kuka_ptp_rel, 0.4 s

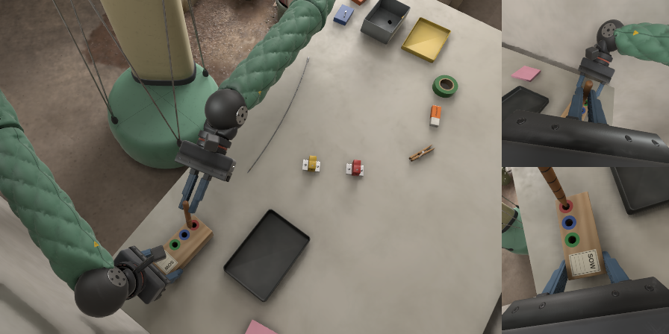R joints 55 -7 -61 38 -107 86 -103, 837 227 28, -38 32 -87, 65 76 0, 60. L joints 1 43 -21 115 20 -28 21, 741 288 154, 87 -35 -35, -38 -93 -1, 10. Torso joints 865. Camera 986 419 924, -40 -1 -92, -2 100 0

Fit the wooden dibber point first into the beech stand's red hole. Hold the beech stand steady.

R: PTP_REL {A1 0.01, A2 -0.06, A3 -0.01, A4 -0.09, A5 0.00, A6 -0.03, A7 -0.02}
R: GRIP(49.8)
L: PTP_REL {A1 1.77, A2 1.13, A3 -1.42, A4 0.48, A5 1.59, A6 -4.04, A7 0.22}
L: GRIP(0.0)
